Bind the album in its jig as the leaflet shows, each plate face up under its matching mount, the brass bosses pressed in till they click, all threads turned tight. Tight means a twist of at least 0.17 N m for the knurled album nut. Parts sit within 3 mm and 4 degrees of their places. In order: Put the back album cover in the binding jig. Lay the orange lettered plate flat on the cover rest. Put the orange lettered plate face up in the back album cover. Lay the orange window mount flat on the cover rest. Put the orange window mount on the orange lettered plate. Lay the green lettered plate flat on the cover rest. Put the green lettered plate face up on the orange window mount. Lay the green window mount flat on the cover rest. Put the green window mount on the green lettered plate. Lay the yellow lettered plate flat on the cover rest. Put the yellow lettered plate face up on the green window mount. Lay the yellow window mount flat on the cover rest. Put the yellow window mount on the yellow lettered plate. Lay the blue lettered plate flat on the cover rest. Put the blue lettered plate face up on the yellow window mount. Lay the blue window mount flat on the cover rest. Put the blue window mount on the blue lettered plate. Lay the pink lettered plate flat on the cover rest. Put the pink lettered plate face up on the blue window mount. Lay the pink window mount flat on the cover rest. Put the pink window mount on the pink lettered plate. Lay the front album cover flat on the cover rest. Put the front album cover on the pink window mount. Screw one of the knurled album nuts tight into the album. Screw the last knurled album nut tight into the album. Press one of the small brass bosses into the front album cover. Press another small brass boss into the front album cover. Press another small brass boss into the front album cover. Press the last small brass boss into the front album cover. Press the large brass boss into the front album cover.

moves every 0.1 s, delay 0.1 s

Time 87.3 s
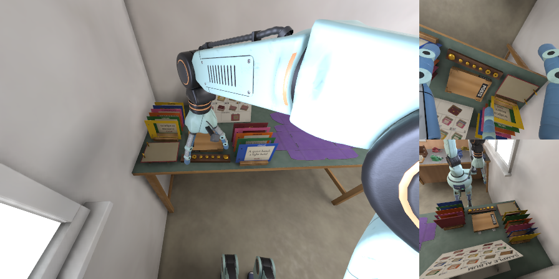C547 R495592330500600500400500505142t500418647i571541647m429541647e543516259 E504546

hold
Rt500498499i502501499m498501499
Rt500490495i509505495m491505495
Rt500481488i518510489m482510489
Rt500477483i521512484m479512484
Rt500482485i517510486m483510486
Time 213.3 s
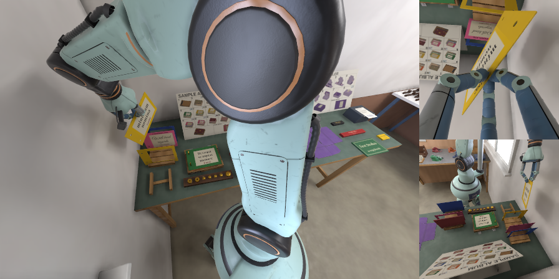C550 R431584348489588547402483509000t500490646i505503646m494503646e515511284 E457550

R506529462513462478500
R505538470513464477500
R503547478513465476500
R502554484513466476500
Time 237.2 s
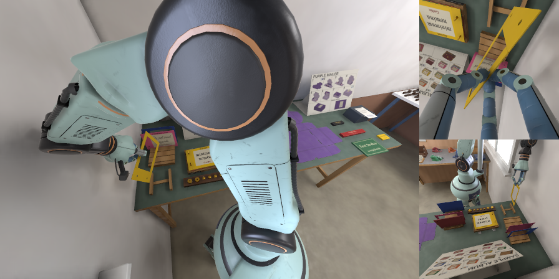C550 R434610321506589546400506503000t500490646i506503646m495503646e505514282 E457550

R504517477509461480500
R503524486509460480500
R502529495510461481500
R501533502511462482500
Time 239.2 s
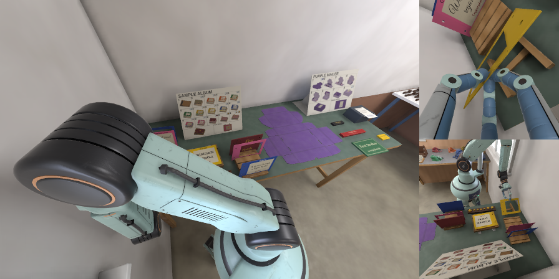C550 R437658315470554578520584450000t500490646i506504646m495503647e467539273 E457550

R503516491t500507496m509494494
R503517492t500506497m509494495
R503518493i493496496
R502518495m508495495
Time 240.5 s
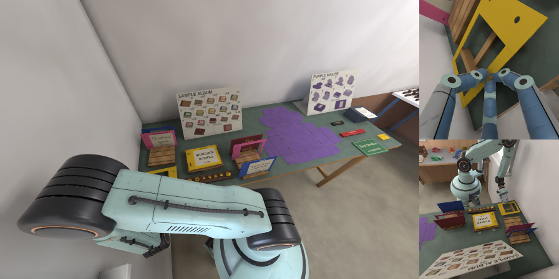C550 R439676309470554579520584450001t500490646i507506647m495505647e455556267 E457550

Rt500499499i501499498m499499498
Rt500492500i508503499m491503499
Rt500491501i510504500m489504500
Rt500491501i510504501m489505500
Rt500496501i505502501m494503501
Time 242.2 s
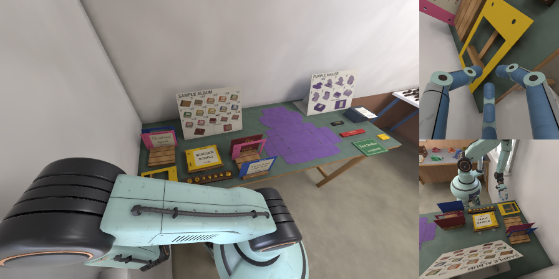C550 R442669302470554578520584450024t500480647i517510647m483510646e460548261 E457550

hold
R500497501497503504500t500488500i510506500m490506500
R499492503492509511500t500476500i520512500m479512500
R499487507486516518500t500467500i529517500m470517500
R498482510480522525500t500464500i533519500m467519500
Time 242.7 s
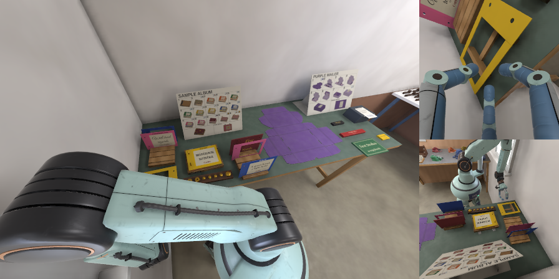C550 R442667303470556577510582444043t500469647i525514647m475515647e462546262 E457550

R498478512478527528500t500463499i534520499m466520499
R499477512477530527500t500463494i534520494m466520494
R498477512477533526500t500467488i534520485m466520485
R498477512478534525500t500474486i524514486m476514486
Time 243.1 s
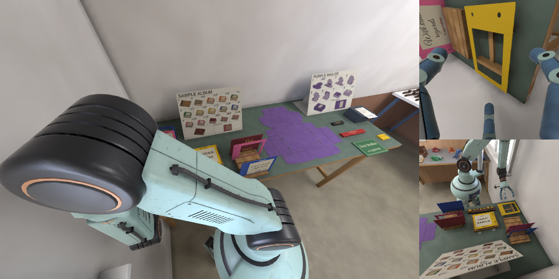C550 R441659307474569567456554428138t500422646i566538647m434538647e475531272 E457550

R498478512479535524500t500486490
R499481512479536522500t500493494i506503495
R499486512480537520500
R498491512481539518500
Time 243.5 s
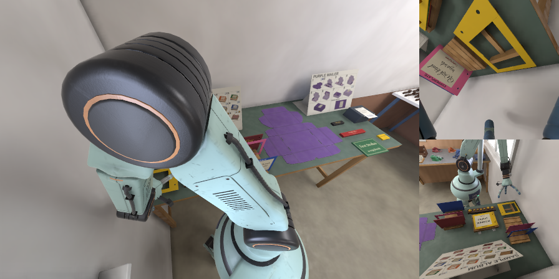C550 R440649312480583552408502462142t500397632i590552633m410552633e493519281 E457550

R498498512481539516500
R498503512481540515500
R498510512483541513500
R498516512483543511500
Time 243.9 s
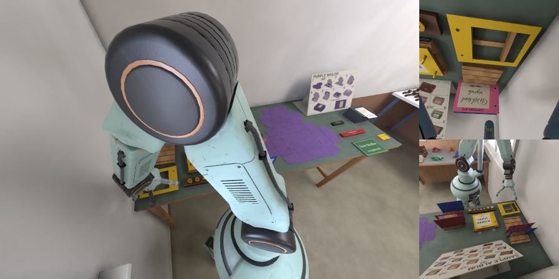C550 R439649317486592536406476525142t500396631i591552632m410552633e494519286 E457550

R499519512484543509500
R499520512485544507500
R499521512485544506500
R498521512486544504500
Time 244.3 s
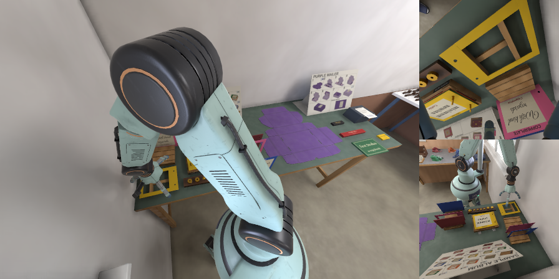C550 R439656321493597522441478578142t500396631i591552632m410552633e490524292 E457550

R499521511487544502500
R499523511488543500500
R499524509491534499500
R499525504495518499500
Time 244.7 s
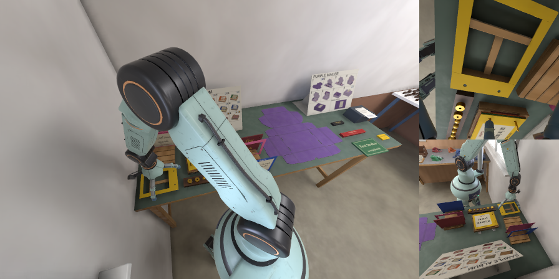C550 R438666326499600504505496600142t500396631i591552632m410552633e483532302 E457550

R500520501498506500500
R500510500500502500500
hold
hold
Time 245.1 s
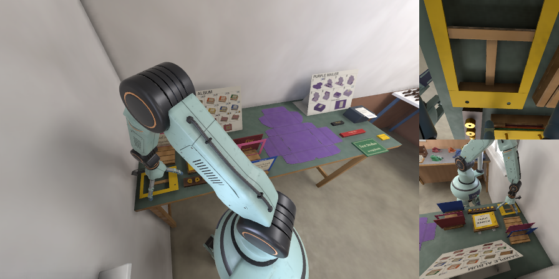C550 R438674327500600500523500597142t500396631i591552632m410552633e479538306 E457550

R500504500500501500500t500507505i494497504m505497503
R500509500500502501500t500513510i489494509m510494508
R500510500
R500508499t500510507i491495507m509494507
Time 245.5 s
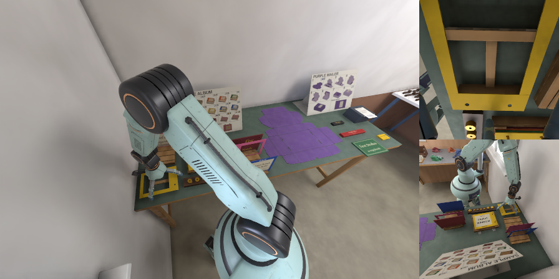C550 R438676327500600500524500597142t500405638i584549638m416549637e477540307 E457550

R500504500t500510507i493496505m511493508
R500501500t500508505i493496504m506497504
Rt500496497i498499501m502499501
Rt500501499i493495504m504498502
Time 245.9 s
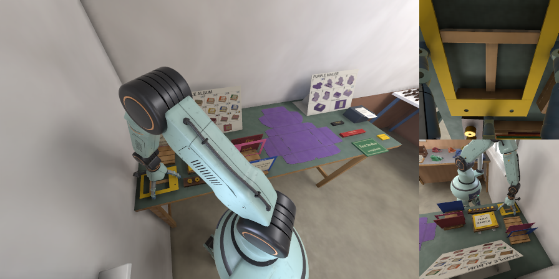C550 R438678327500600500524500597142t500412644i578546642m423544643e477540307 E457550

Rt500503500i492494504m506496502
Rt500506503i493495504
hold
Rm503498502
R500498500
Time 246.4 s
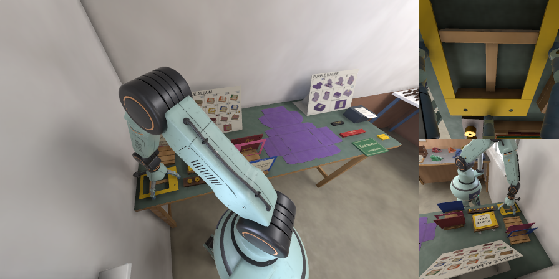C550 R438678327499600500524500597142t500411642i577545643m425543643e477540307 E457550

R500488500500499500500i495495503
R501476501500494500500
R504468503500478500500
R508468505500462499500
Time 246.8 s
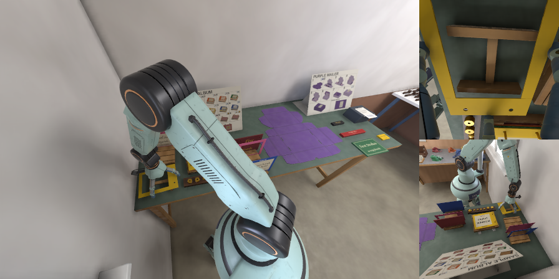C550 R439669328499600500508500600142t500411643i577545643m425543644e482534305 E457550

R509470506500455499500
R509472506500453500500
R510472506499451500500
R511473508499451499500i496494502m503498501
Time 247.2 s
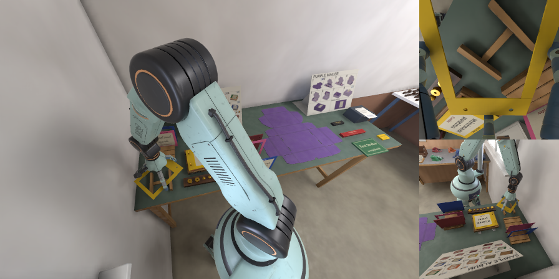C550 R443656330499600500441500580142t500411643i577544643m425543644e491526302 E457550

R515476510500452500500
R520479513500451500500
R527484517500451499500
R532488521500451499500
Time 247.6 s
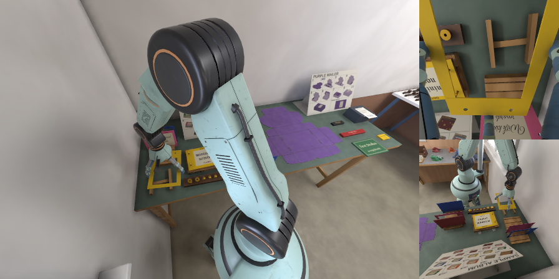C550 R452646336500600500402500520142t500411643i578544642m425542644e500521301 E457550

R539493524499451500500
R544497527499451500500
R547500530500451500500
R549505530501453500500
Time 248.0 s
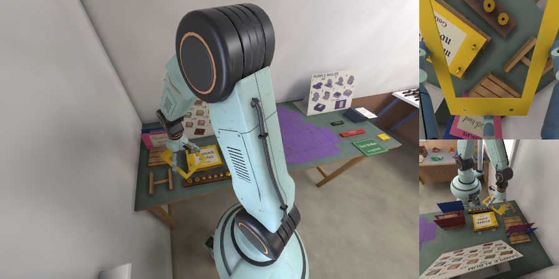C550 R470645348499600499415499448142t500411643i578544642m425542644e508519304 E457550

R549515531501455499500
R546524529500459499500
R540534525500466499500
R533540520501475500500
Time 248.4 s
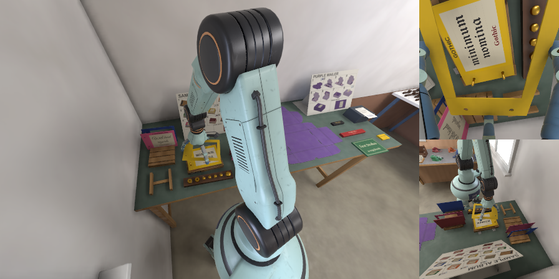C550 R490655361500600499461499408142t500411643i578544642m425542644e512523315 E457550

R523536514501485500500
R514528509501492499500
R506515504
Ri495495503m501498501
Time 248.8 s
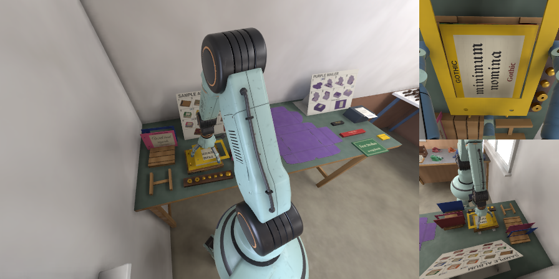C550 R497666365500600499476499403142t500411643i578544642m425542644e512529324 E457550

hold
hold
R493500498
R486501496501500500500
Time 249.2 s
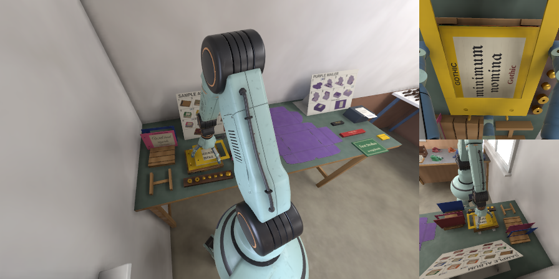C550 R496667365501600500476500403142t500411643i577544642m424542644e511530324 E457550

R482501495
R481501494501501501500
R483501495501501501500
R487502496
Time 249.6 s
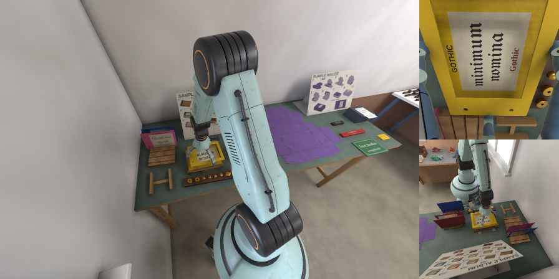C550 R489667363500600501475501403142t500411643i577544642m424542643e507530323 E457550

R492502498
hold
hold
hold
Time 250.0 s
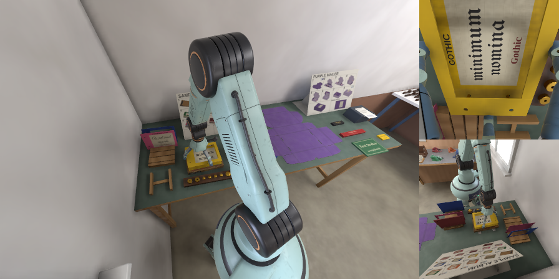C550 R486667362500600501475501403142t500411643i577544642m424542644e506530323 E457550

R500501500
R500503500
R500505500
R501506501
R501505501
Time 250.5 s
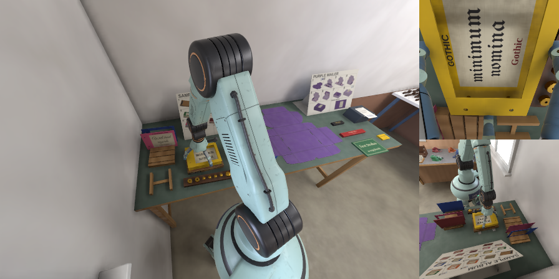C550 R486669362500600501475501403142t500411643i577544642m424542643e506531323 E457550

R500505500
R500506500501500500500
R500506500
R500505500
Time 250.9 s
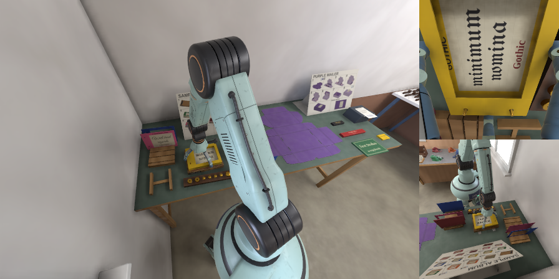C550 R487672363500600502475502403142t500411643i577544642m424542643e505533325 E457550

R500505500
R500505500
R500505500
R500504500
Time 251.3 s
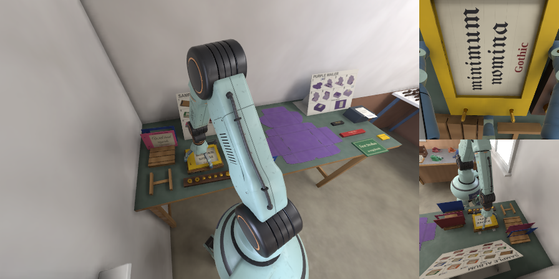C550 R487674363500600502475502403142t500411643i577544642m424542643e504534326 E457550

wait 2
Ri495496503m502499501
Rt500502501i498498502m501500501
Rt500499500i501500500m499500500
Rt500497498i502501498m497501498
Rt500495496i504502496m496502496
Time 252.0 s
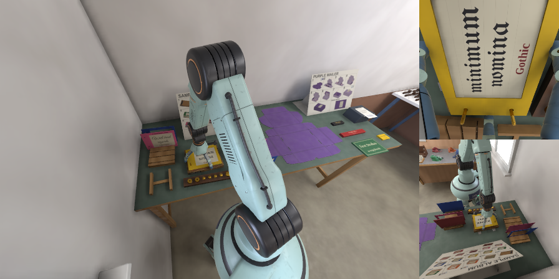C550 R487675363500600502475502403142t500409642i579545642m423543643e504535327 E457550

Rt500490492i509505492m492505493
Rt500492494i507504494m493505494
Rt500496497i504503497m494504496
Rm497503498
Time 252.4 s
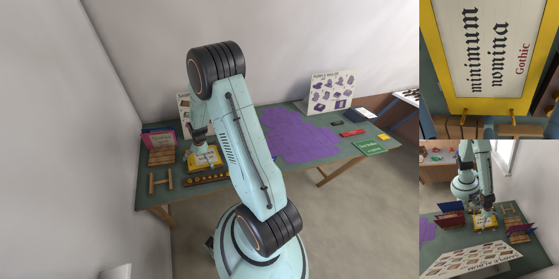C550 R487675363500600502475502403142t500400635i586549635m416548637e504535327 E457550

R500494500
R500487500
R500480500
R500475500
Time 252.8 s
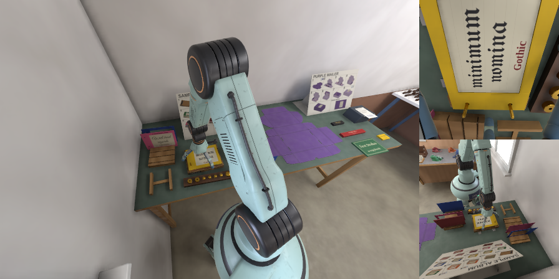C550 R487671363500600502475502403142t500401635i586549635m414549636e505533325 E457550

R500477500
R500483500
R500491500
R500497501
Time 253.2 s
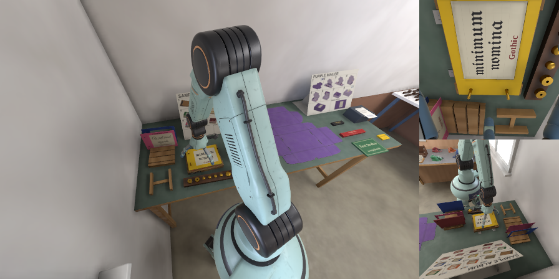C550 R487662363500600502475502403142t500401635i586549635m414549636e508527319 E457550

hold
R500500500
R500500499500501500500t500504503i496498503m504498503
R505494500500505500500t500513509i489494509m512493509
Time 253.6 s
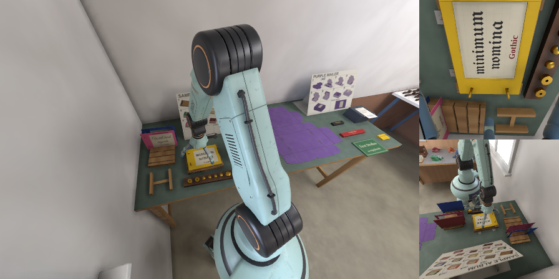C550 R487662363500600502475502403142t500401635i586549636m414549636e508527319 E457550

R512485501500510500500
R522475501499518500500t500511508i489494508m511494508
R529467502499524500500t500509504i488493505m510494504
R532463502500528499500t500509502i488493502m511494502
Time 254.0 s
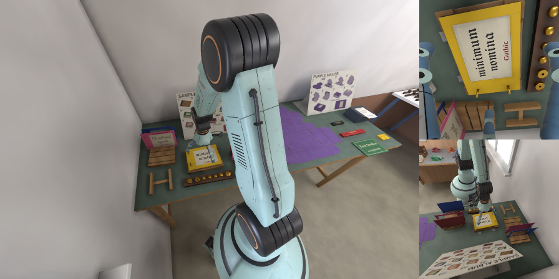C550 R496651363500600501450501413142t500416646i572542646m428542646e515521313 E457550

R534463501500530499500t500508501i490494501m509495501
R536464499499531499500t500505500i490494500m510494500
R538464498499533499500t500504500i489494500m510494500
R540466497500536500500t500509500i490494500m510494500
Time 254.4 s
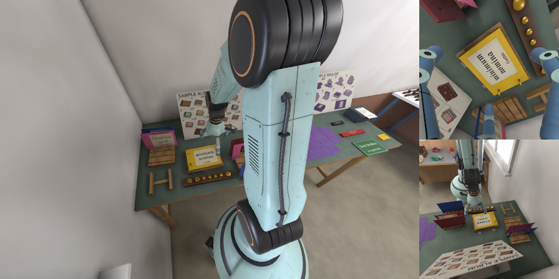C550 R509637363501600501420501441127t500424647i560535647m440535647e523515304 E457550

R542470495500538500500t500510500i490494500m510494500
R543475494499540499500t500510500i490494500m510494500
R543480494499541499500t500508500i489494500m510494500
R542485494499541498500t500508500i490494500m510494500
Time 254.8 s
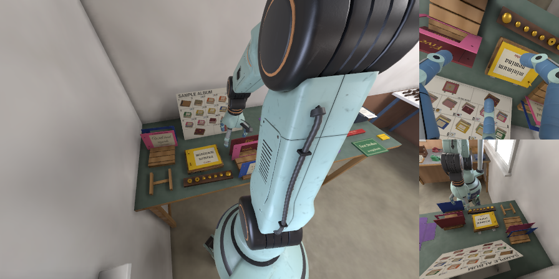C550 R530623361500600500400500504097t500437647i546526647m453527647e530510291 E457550

R540491493499541496500t500509500i490494500m510494500
R539497489500542495500t500509500i490494500m510494500
R538503484500542495500t500510500i490494500m511494500
R534509478500541494500t500509500i490494500m511494500
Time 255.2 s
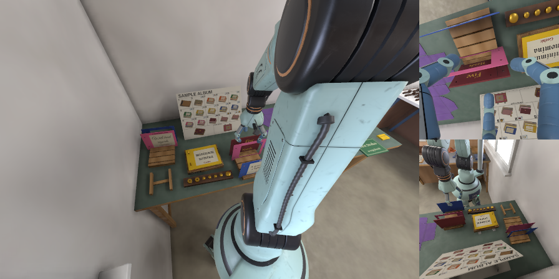C550 R548622356505600498422505563071t500448647i534520647m465520647e533509288 E457550

R532515473500540493500t500511500i489494500m511494500
R527521474501536494500t500512500i489494500m511494500
R522526477501530495500t500512500i491495500m506496500
R513525485500518496500t500513500i495497500m505497500
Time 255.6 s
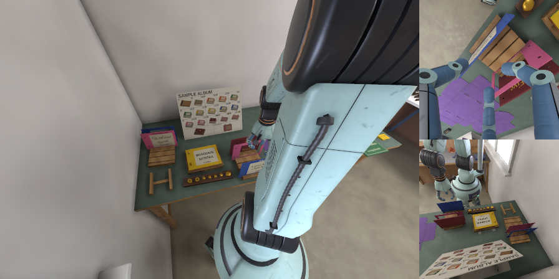C550 R560630345511599495467508594043t500462647i522513647m477513647e534509289 E457550

R505521493500508498500t500513500i497498500m504498500
R501513498t500505499i497498499m504498499
R500505500t500511495i485491492m516491492
Rt500503499i497498499m503498499
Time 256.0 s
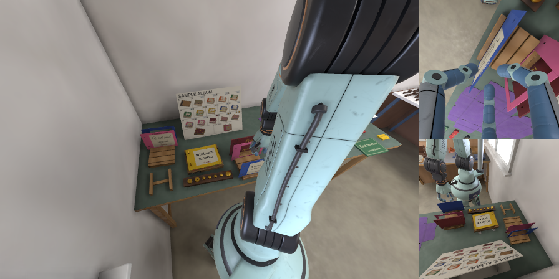C550 R562637344512599495474508596026t500474646i516509645m484509645e535510293 E457550

Rt500513496i488493494m513493494
Rt500518492i482490488m518489488
R501505500t500499502i508505503m493504503
R501512500
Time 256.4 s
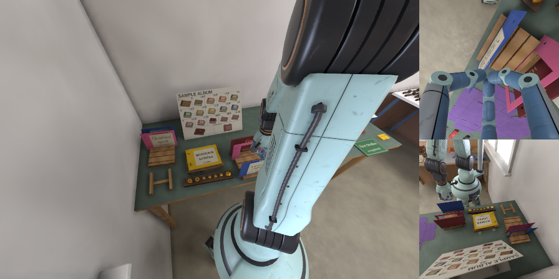C550 R562637344512599495474509596001t500488641i507502640m494502640e535510293 E457550

R501516500500500499500
R500517499t500496502i506504503
R500515499500500500500
R500513500
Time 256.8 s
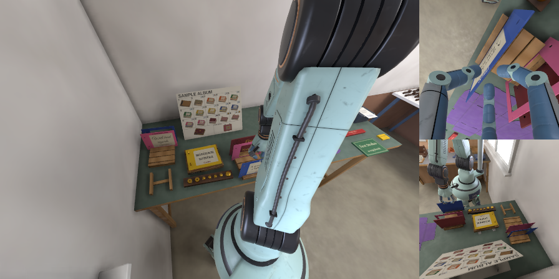C550 R562644343513599494474509596027t500478647i519511646m482510646e537512298 E457550

R500508500
hold
hold
Rt500504500i496498500m503499500
